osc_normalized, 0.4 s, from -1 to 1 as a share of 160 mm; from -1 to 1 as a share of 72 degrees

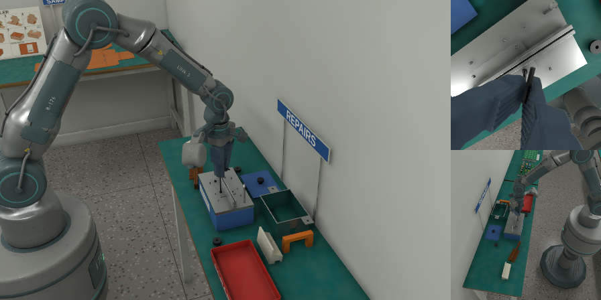R 533 153 161, 0 0 -100, -64 -77 0, 3. Base. Camera 438 -901 898, 9 84 -53, 99 -13 -3

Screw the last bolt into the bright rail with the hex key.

[-0.014, -0.001, -0.001, -0.001, -0.004, -0.692, 1.00, 0.000, 0.000, 0.000]
